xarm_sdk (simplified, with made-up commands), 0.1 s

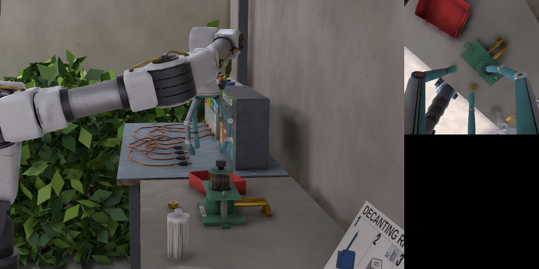R 559 72 1034, 0 0 -100, 21 -98 0, 84, tips 0 -49 199, 42 24 200, -42 24 199. Camera 263 -1552 1377, 17 97 -18, 98 -18 0
arm.set_servo_cartesian([558.6, 72.2, 1034.2, -179.9, 0.2, 12.2])
arm.set_gripper_position(407)
arm.move_thumb(0.0, -48.5, 199.2)
arm.move_index(41.8, 23.9, 199.6)
arm.move_middle(-41.8, 24.1, 199.3)

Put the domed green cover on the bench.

arm.set_servo_cartesian([598.7, 43.8, 1004.5, -180.3, -0.1, 16.7])
arm.set_gripper_position(410)
arm.move_thumb(0.0, -48.7, 199.2)
arm.move_index(41.8, 24.1, 199.7)
arm.move_middle(-42.3, 24.4, 199.3)
